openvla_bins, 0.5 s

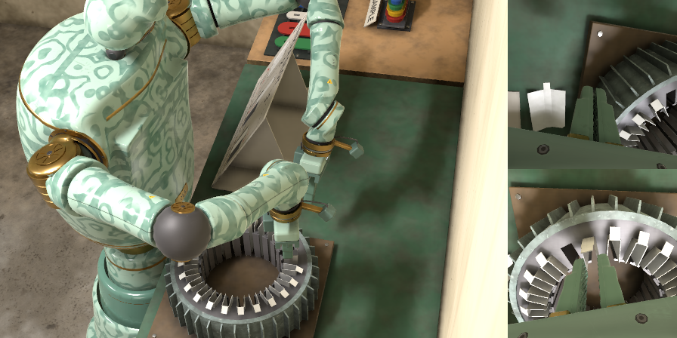R 69 165 1657, 6 68 73, 2 73 -68, 14. L 123 62 1779, -10 85 51, -29 47 -83, 2. Base. Camera 1448, -6 -69 -72

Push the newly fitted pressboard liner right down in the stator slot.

128 135 136 128 128 128 14 136 133 142 132 119 134 14 128 128 128
